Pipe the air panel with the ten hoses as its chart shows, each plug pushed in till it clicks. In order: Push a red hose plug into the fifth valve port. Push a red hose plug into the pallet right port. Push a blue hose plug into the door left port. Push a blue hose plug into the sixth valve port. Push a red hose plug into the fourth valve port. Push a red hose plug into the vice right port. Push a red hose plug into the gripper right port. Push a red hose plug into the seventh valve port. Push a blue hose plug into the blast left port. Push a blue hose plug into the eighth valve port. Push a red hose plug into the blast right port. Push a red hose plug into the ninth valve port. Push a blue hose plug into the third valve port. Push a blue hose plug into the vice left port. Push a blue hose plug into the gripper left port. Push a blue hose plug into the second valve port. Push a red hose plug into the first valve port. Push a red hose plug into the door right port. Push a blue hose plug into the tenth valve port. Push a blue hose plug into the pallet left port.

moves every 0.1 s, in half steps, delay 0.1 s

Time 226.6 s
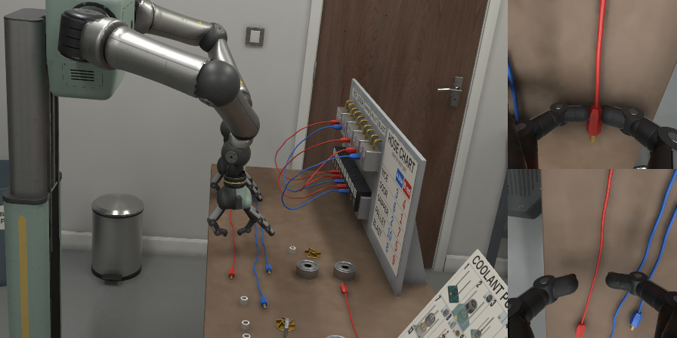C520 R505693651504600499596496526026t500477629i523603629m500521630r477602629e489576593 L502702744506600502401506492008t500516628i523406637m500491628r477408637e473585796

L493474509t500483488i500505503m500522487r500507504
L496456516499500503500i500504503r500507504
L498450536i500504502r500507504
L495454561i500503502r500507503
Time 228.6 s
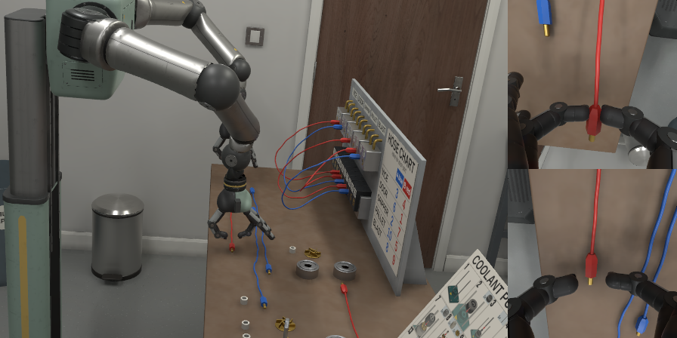C520 R506698653504600499599496516026t500477629i523603629m500521630r477602629e489581596 L499683777504600502400504492008t500516628i523421645m500490629r477422645e453570818

R500526504501510497500
R498524501501504497500
R497520499t500502500m500498500
R499512498500500500500t500505500m500495500
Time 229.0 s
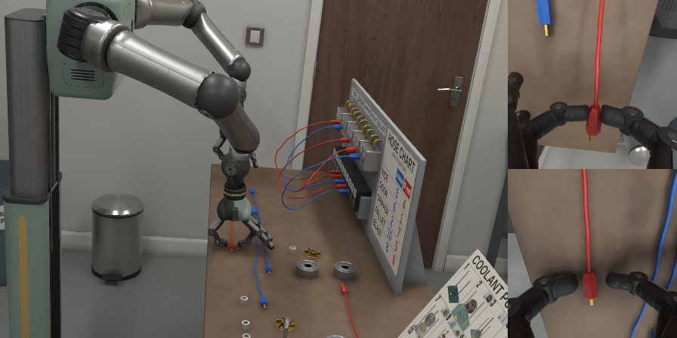C520 R506704654505600499600495509026t500477628i523603629m500521630r477602629e489585597 L500683777504600502400504492008t500516628i523421645m500490629r477422645e453570818

hold
Rm500495501
R499504498m500496501
Rt500502502m500496501
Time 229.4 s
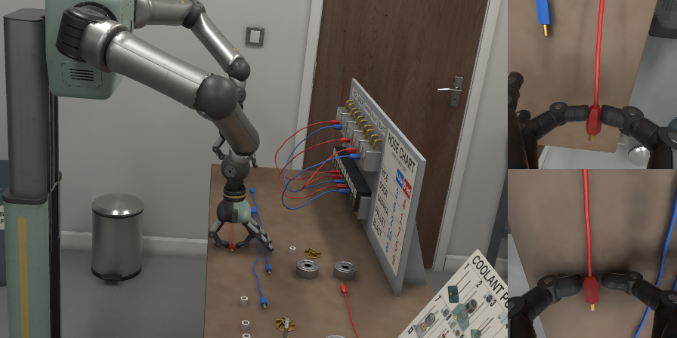C520 R506704654505600499600495509017t500481627i523603629m500515630r477602629e489586598 L499683777504600502400504492008t500516628i523421645m500490629r477422645e453570818

R498504497m500495500
Rt500500501m500498500
R498504497t500504498i500497502m500491495r500498502
Rt500510494i500494505m500482487r500494505 Lt500483486m500521489
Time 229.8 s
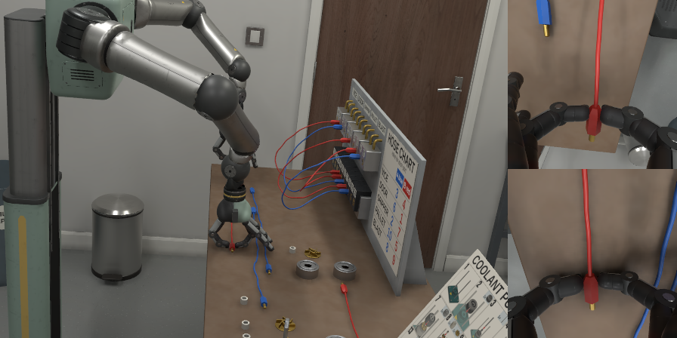C520 R506704654505600499600495509013t500482628i523603629m500513631r477602629e489586597 L499683777504600502400504492008t500516628i523421645m500490629r477422645e453570818

Rt500515491i500494505m500475481
Ri500494505m500477484r500494505
Rt500516492i500494505m500478486r500494505
R498504497i500493505m500478486r500494505
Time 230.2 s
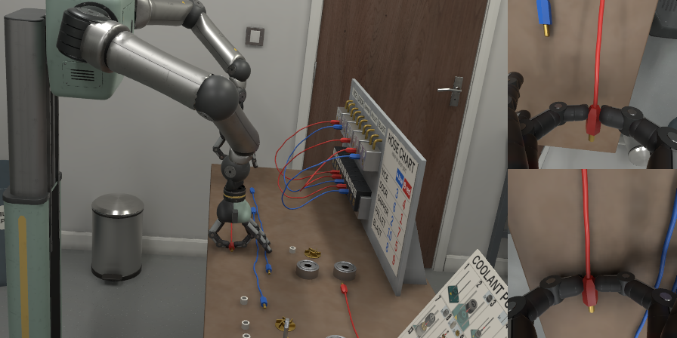C520 R506704654505600499600495509008t500483627i523597634m500509627r477597634e489586597 L499683777504600502400504492008t500515627i523421645m500489630r477422645e453570818

Rm500477486r500494505 Lt500485488m500524484
Rt500516491i500493505m500477485r500494504
hold
Rt500517490i500493504m500476484r500495503
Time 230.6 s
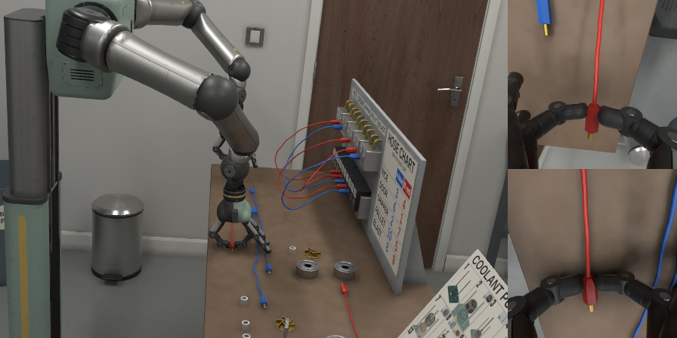C520 R507704654506600499599494508008t500483627i523594636m500509628r477593637e489586597 L499683777504600502400504492008t500514626i523421645m500489632r477422645e453570818

R495506496 Lt500485490m500525482
Ri500493504
hold
R492506495
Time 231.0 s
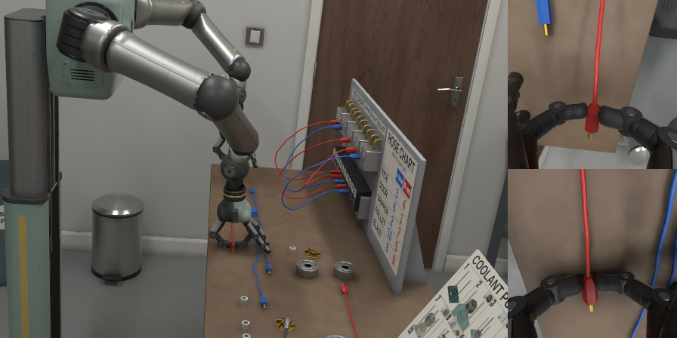C520 R507704654507600499599493508008t500484628i523591638m500509628r477591638e489585597 L499684777504600502400504492008t500514626i523421645m500489632r477422645e453570818

Rt500518490i500493504
hold
Lm500525481
R492506495
R492502495 L499494498
R493494497 L500486496
R492474498502496503500i500493504m500475483 L497468488502504499500
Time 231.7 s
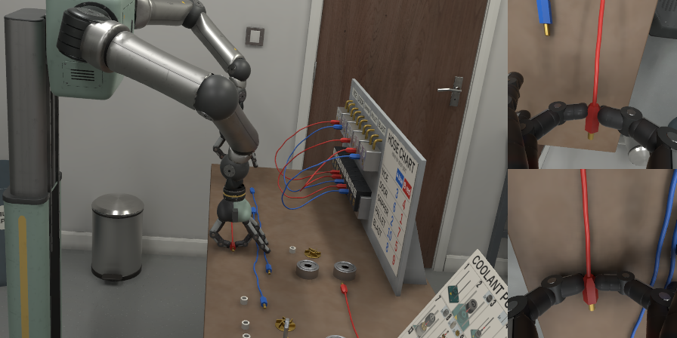C520 R507703654507600499599494509008t500484629i523588639m500509629r477589640e489585597 L500682777504600502400504492008t500514626i523421645m500489632r477422645e452570819

R492452498504492500500i500493504 L497448479501510497500
R491432496508482490500i500494503 L495434461497522495500t500486490m500526480
R488420491514470485500i500494503e478446436 L496424442495534491500
R483418487517462481500 L495422429494544490500
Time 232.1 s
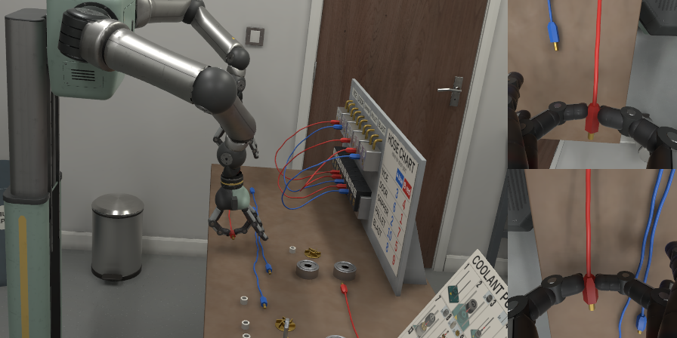C520 R505690654513599507597486522008t500484629i523580644m500509629r477584643e486576587 L499669769509600499401509508008t500514626i523421645m500489632r477422645e451565820

R482422485517458478500 L494428424493548488500e503470498
R485430486519458477500 L495436421493550488500e509470495
R486440488522458478500 L496444423493548488500
R483446487522458478500 L496448423491550489500
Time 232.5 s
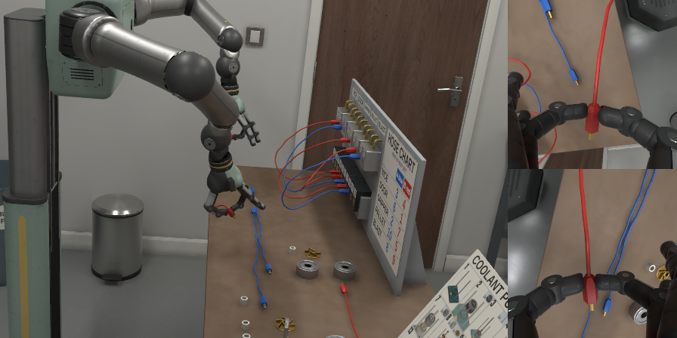C520 R502674651524593526581466547008t500484629i523578645m500509629r477584643e472569567 L499655752516598490412519543008t500514626i523421645m500489632r477422645e452559819

R485448486519458477500 L494450424491550489500t500486491m500526479
R485448486519458477500 L494454427493548488500
R486448488521456476500 L495452426492550486500e521480481
R486450488521456476500 L497452425490550487500e519478484
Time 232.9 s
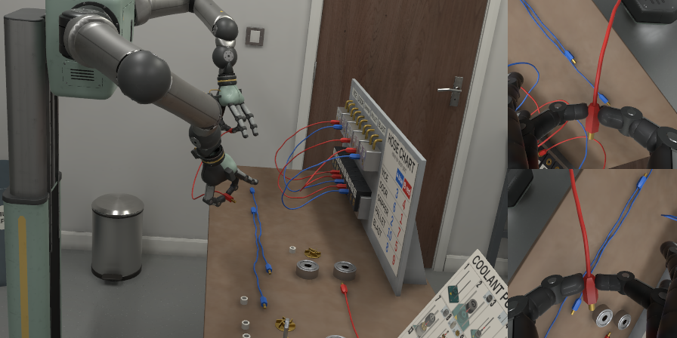C520 R499662648528583548555446563008t500484629i523578645m500509629r477584643e451568552 L498644735519595477437530571008t500515627i523421645m500489631r477422645e456555816

R486452488519460477500 L495458433491544489500
R489458490517464481500 L497466448495534491500
R491468493514472485500 L497478467497522495500
R495480496508484490500 L498488485496512498500
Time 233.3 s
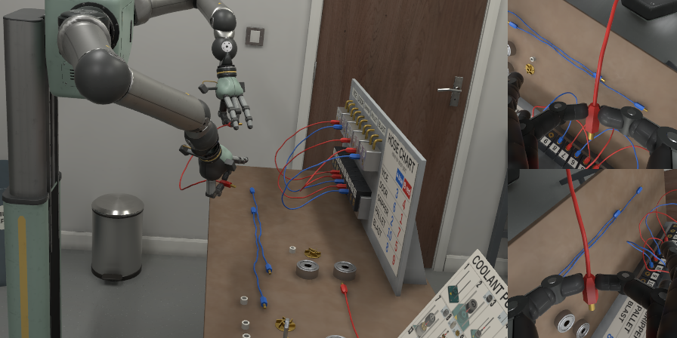C520 R497653646524572565528431567008t500484629i523578645m500509629r477584643e437567546 L497637723518593469460536584008t500515627i523421645m500489631r477422645e459552813

R497492499502494496500
R497498502
hold
hold
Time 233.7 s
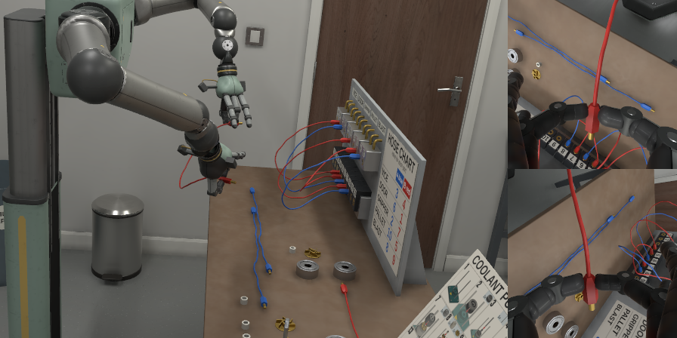C520 R497652646524571566525430567008t500484629i523578645m500509629r477584643e436567545 L498636722517593467461537584008t500515627i523421645m500489631r477422645e459552813

hold
Lt500486492m500526478
R498498501
hold
Lm500524481
hold
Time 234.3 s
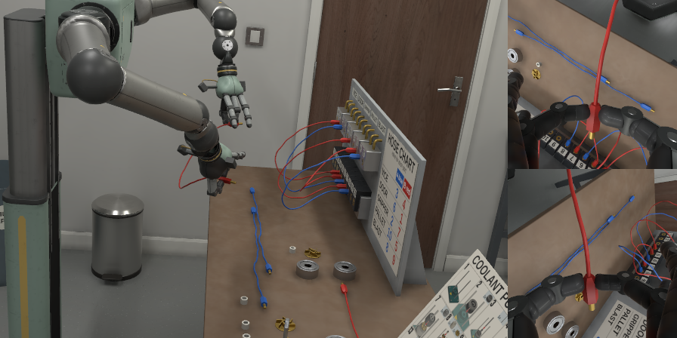C520 R497652646524571566525430567008t500484629i523578645m500509629r477584643e436567545 L497636722517593467461537584007t500515628i523421645m500491630r477422645e459552813

R497498502
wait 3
B503499500
B511498500
B523495499
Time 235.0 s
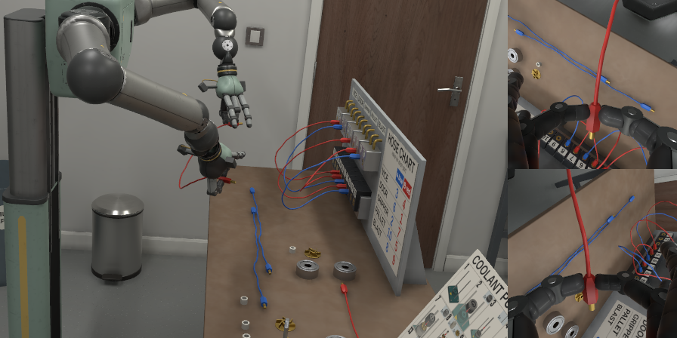C520 R497652646524571566525430567008t500484629i523578645m500509629r477584643e438567545 L498636722517593467461537584007t500515628i523421645m500491630r477422645e461552813

B534492499
L509504499 B543491499
B547490499
R503500501500498500500 B547490499
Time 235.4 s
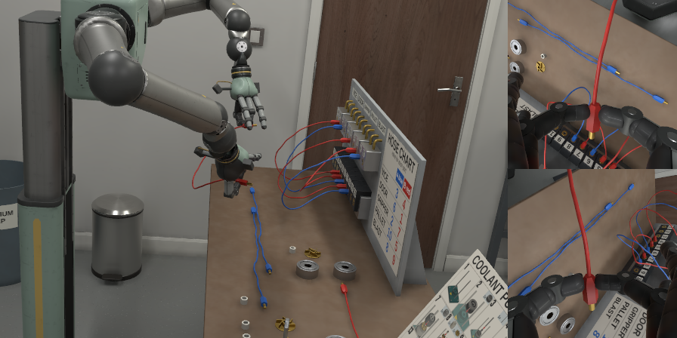C520 R514652643524571566525430567008t500484629i523578645m500509629r477584643e455567542 L515636719517593467461537584007t500515628i523421645m500491630r477422645e479552809

B545490499
B538492499
B529494500
B517496500
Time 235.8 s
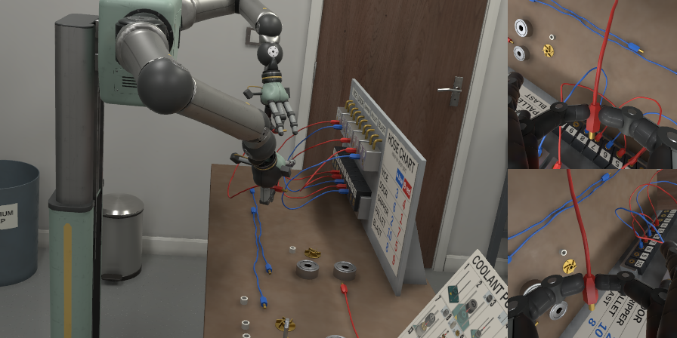C520 R533653639523571566525430567008t500484629i523578645m500509629r477584643e472567539 L534637716517593467461537585007t500515628i523421645m500491630r477422645e496552807

hold
hold
hold
hold
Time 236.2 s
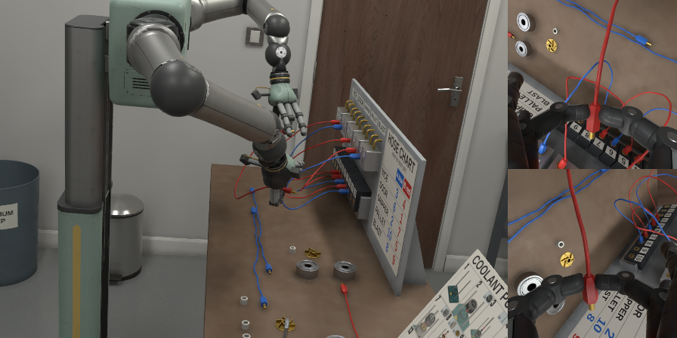C520 R534652639524571566525430567008t500484629i523578645m500509629r477584643e473567538 L536636715517593467462537585007t500515628i523421645m500491630r477422645e498552806

hold
hold
hold
hold
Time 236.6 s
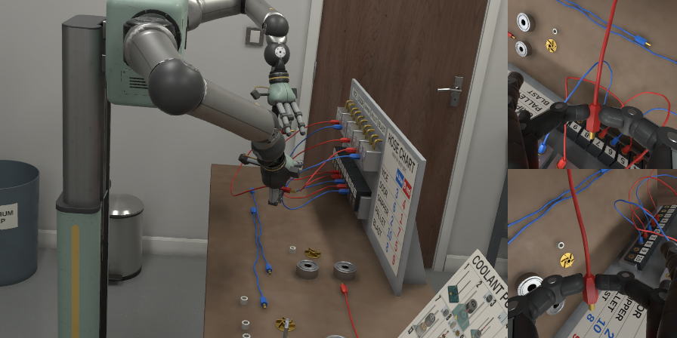C520 R535653639524571566525430567008t500484629i523578645m500509629r477584643e474567539 L537637715517593467461537585007t500515628i523421645m500491630r477422645e498552806

hold
hold
hold
hold
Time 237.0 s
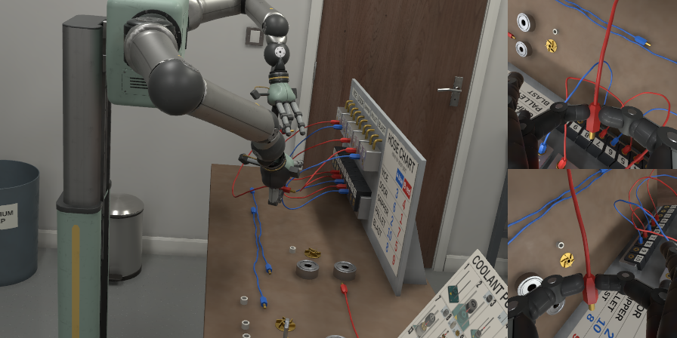C520 R535652639524571566525430567008t500484629i523578645m500509629r477584643e474567539 L536636715517593467462537585007t500515628i523421645m500491630r477422645e498552806

hold
hold
hold
hold
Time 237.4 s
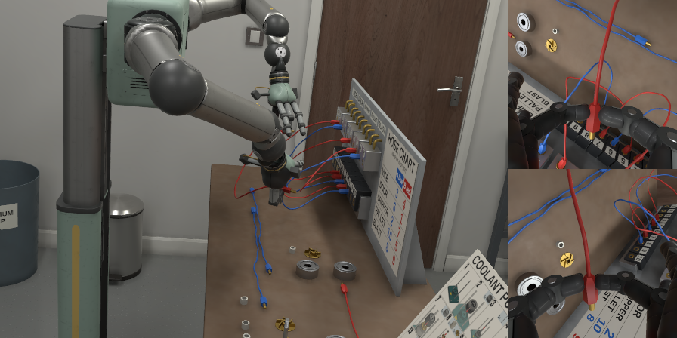C520 R535652639524571566525430567008t500484629i523578645m500509629r477584643e474567539 L536636715517593467461537585007t500515628i523421645m500491630r477422645e498552806

hold
R504502507502498499500 L505498501503504501500
R513508518503496498500 L516496504505508501500
R530522538508492498500 L541490506515518502500
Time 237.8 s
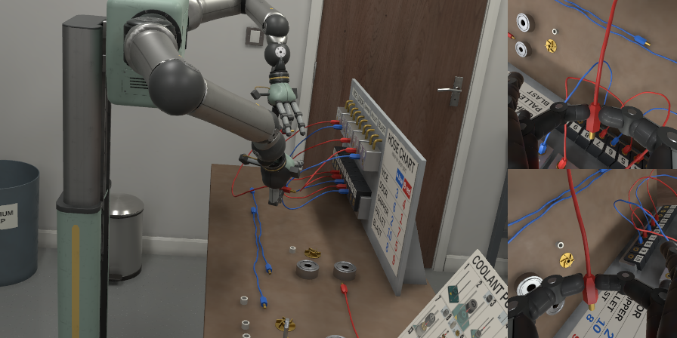C520 R536653640523571567524429566008t500484629i523578645m500509629r477584643e476568539 L537636716516593468463536586007t500515628i523421645m500491630r477422645e499552805

R546534558511486496500 L563486511524528505500
R560544574513482495500 L579484511529536506500
R564546580515482494500 L582482512529538506500e558454414
R564546583516482492500 L567482511525532504500
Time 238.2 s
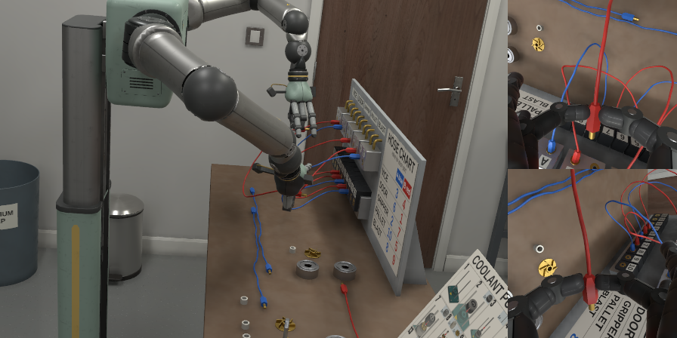C520 R547661654517564575515423562008t500484629i523578645m500509629r477584643e497574551 L552633718507598483483518597007t500515628i523421645m500491630r477422645e511543789

R563546581516482492500 L547486509520524502500
R563546581516482492500e579552590 L523492507513514502500
R564544580515482494500 L508494505506506499500
R570542570511486496500
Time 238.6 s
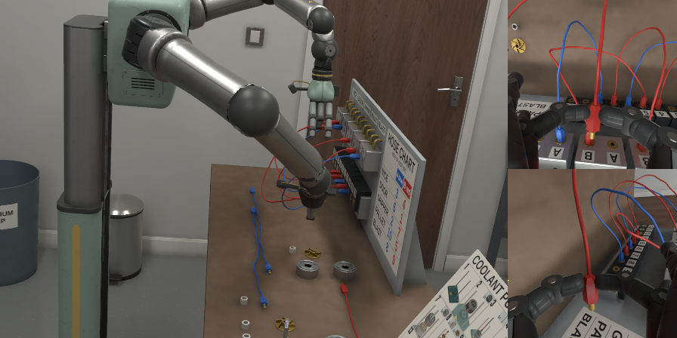C520 R562672672508553584502415553008t500484629i523578645m500509629r477584643e515585570 L561631720503600494498506600007t500515628i523421645m500491630r477422645e516539780

R573540559507492496500
R565532554
R549522555502500499500
R527514565
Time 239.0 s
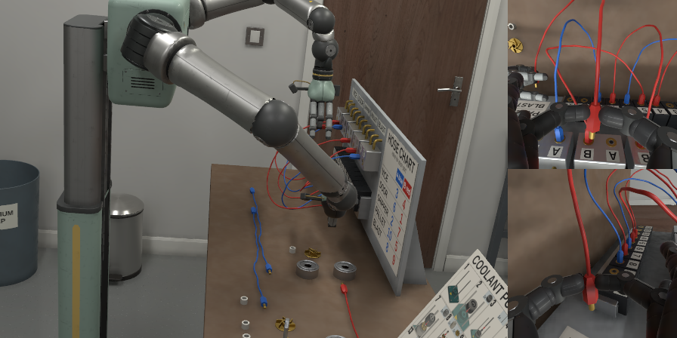C520 R577680686504548587498413549008t500484629i523578645m500509629r477584643e522595588 L561631720503600495498505600007t500515628i523421645m500491630r477422645e516539780

R508508579499502498500
R497504585
R495504582e517512567
R495506570e511512561
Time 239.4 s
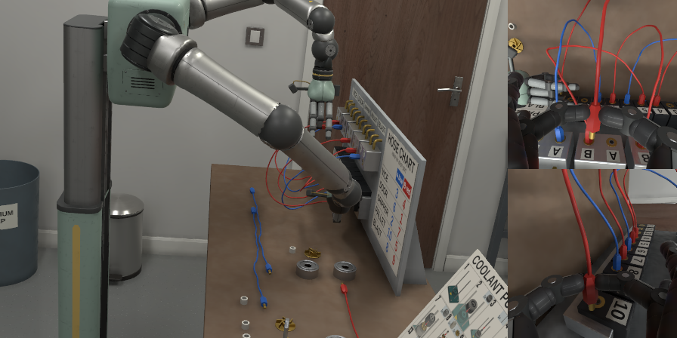C520 R579682703504548587498412548008t500484629i523578645m500509629r477584643e526599602 L561631720503600495498505600007t500515628i523421645m500491630r477422645e516539780

R494506557
R494504536
R493502520
R495500508
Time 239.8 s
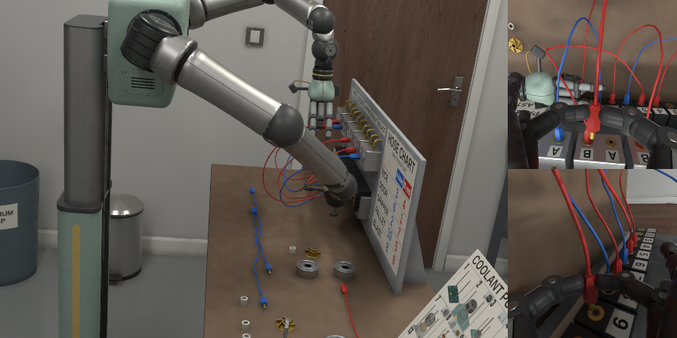C520 R578684714505548587498413549008t500484629i523578645m500509629r477584643e526601609 L561631720503600495498505600007t500515628i523421645m500491630r477422645e516539780

hold
hold
hold
hold
L496498498
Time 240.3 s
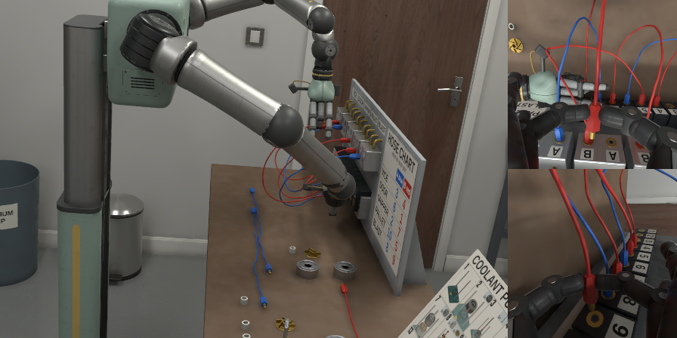C520 R578684715505548587498413549008t500484629i523578645m500509629r477584643e526601609 L561631720503600495498505600007t500515628i523421645m500491630r477422645e516539780

R498498497
hold
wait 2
R507496500
R514494501
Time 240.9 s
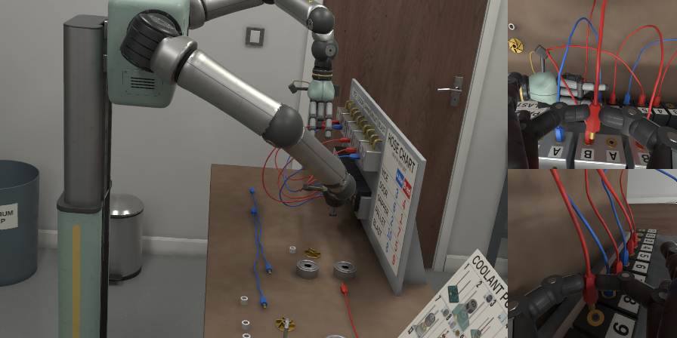C520 R578684714505548587498413549008t500484629i523578645m500509629r477584643e526601610 L561631720503600495498505600007t500515628i523421645m500491630r477422645e516539780

R514494501
R514496501
R512498504
R509500507
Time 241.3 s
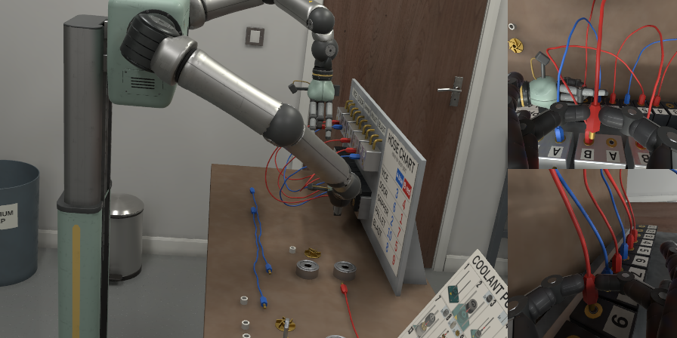C520 R582683715505548587498413549008t500484629i523578645m500509629r477584643e526601613 L561631720503600495498505600007t500515628i523421645m500491630r477422645e516539780

R509502507
R506500506
R507498500
R509496495
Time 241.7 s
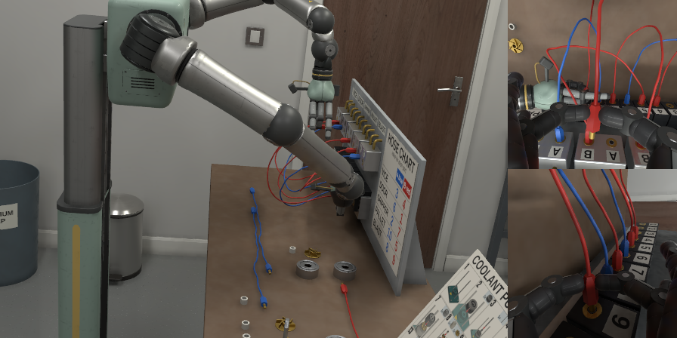C520 R584684716505548587498413549008t500484629i523578645m500509629r477584643e526602616 L561631720503600495498505600007t500515628i523421645m500491630r477422645e516539780

R511494491501504497500
R514492489500506496500
R514492489
hold
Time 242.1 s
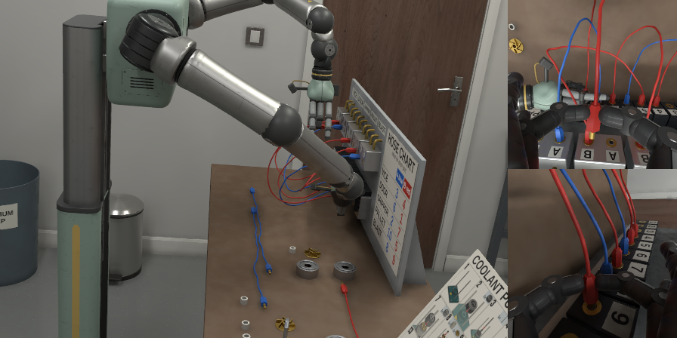C520 R585683715507548587498413549008t500484629i523578645m500509629r477584643e526602614 L561631720503600495498505600007t500515628i523421645m500491630r477422645e516539780

hold
hold
hold
hold
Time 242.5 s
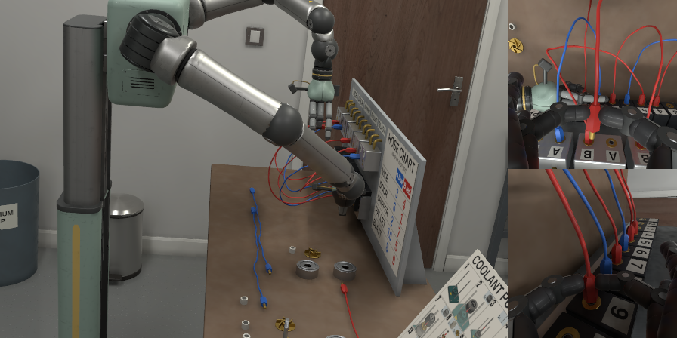C520 R585683715507548587498413549008t500484629i523578645m500509629r477584643e526602614 L561631720503600495498505600007t500515628i523421645m500491630r477422645e516539780

hold
hold
R509496495501504497500
R514496492500508496500
R518496491
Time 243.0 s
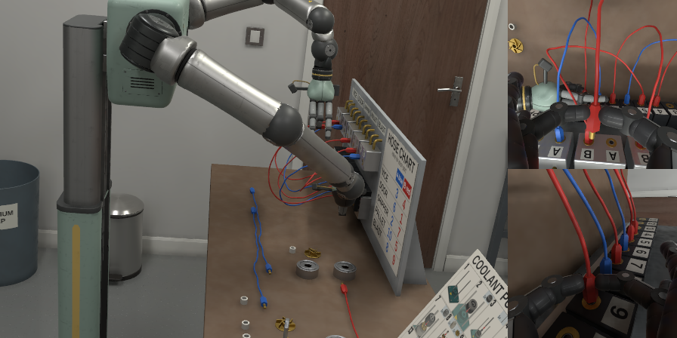C520 R585683715509548587498413549008t500484629i523578645m500509629r477584643e526602613 L561631720503600495498505600007t500515628i523421645m500491630r477422645e516539780

R522496494501504497500
R525496495
R525496495
R525496492
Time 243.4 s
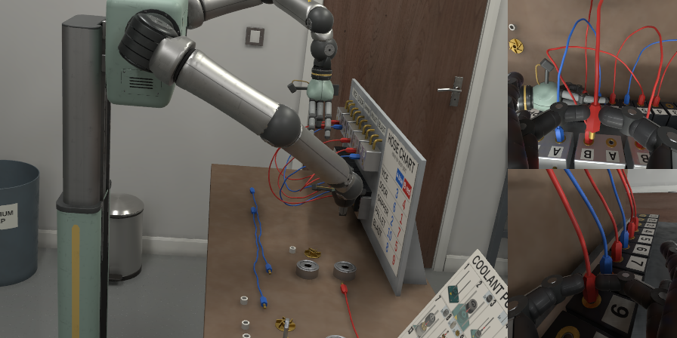C520 R586683715510548587498412548008t500484629i523578645m500509629r477584643e526603615 L560631720504600495498505600007t500515628i523421645m500491630r477422645e516539780

R527494491
hold
R521494492
hold
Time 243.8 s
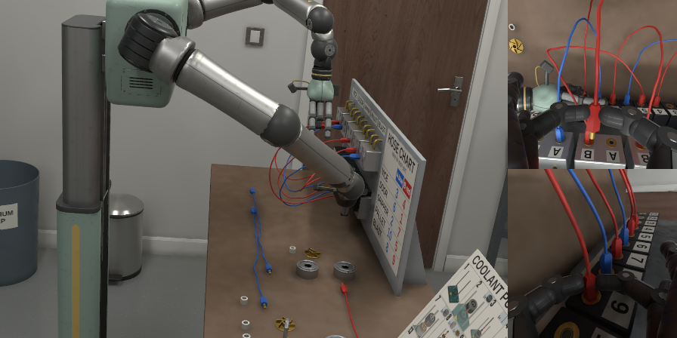C520 R587683715510548587498412548008t500484629i523578645m500509629r477584643e526603615 L561631720503600495498505600007t500515628i523421645m500491630r477422645e516540780

hold
hold
hold
R518494491
R515496494
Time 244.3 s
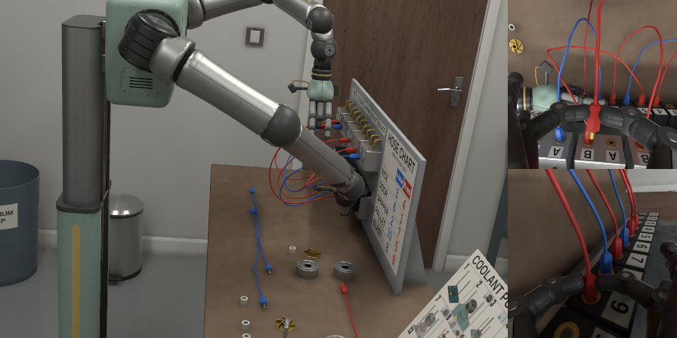C520 R587683715510548587498412548008t500484629i523578645m500509629r477584643e526603615 L561631720503600495498505600007t500515628i523421645m500491630r477422645e516540780

R506496494
R500496496t500514492m500480488r500504498
R497498495t500505497m500492496r500501499
R495498496t500499500m500499500r500501500
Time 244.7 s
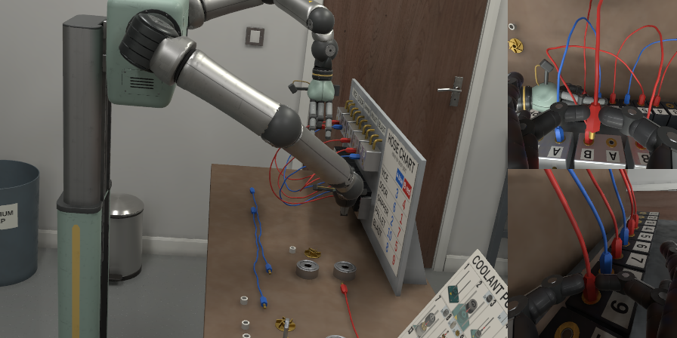C520 R587683715511548587498413548008t500484629i523578645m500509629r477585643e526602613 L561631720503600495498505600007t500515628i523421645m500491630r477422645e516539780

R495496496m500499500r500499501
R496496493t500499499m500500499
R492492484m500500499
R488484468t500500499i500504498m500501499r500502498
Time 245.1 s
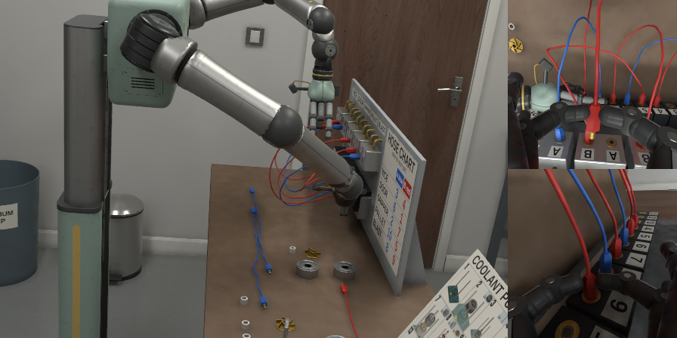C520 R587683714512548587498413548012t500482629i523578645m500512630r477584643e526602611 L561631720503600495498505600007t500515628i523421645m500491630r477422645e516539780

R478478448t500496500i500506497m500506500r500505497e501476443
R467476429t500493500i500514492m500509501r500507496
R459478415t500495500i500516490m500508501r500511492
R452480408t500498500i500515490r500514489
